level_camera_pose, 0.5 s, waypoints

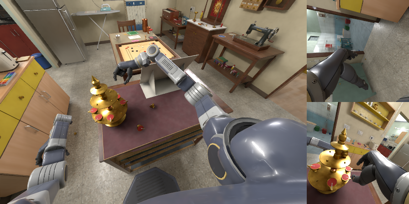R -187 371 470, -44 86 -27, -90 -43 9, 23, tips 15 21 124, 15 74 126, 7 44 74, -10 40 66, -21 39 60. L -575 676 136, 21 77 -61, 94 0 33, 96, tips 15 12 123, 21 -106 124, 4 -106 125, -13 -107 122, -28 -104 102. Base. Head -20 50. Camera 1438, 0 77 64, 100 0 0
R453593367456586473410457509023t500500500i500500500m500500500r500500500l500500500 L356669284521577439594500533096t500500500i500500500m500500500r500500500l500500500 B500500500 E500500

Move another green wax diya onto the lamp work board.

R435588362462581456411455493023t500499500
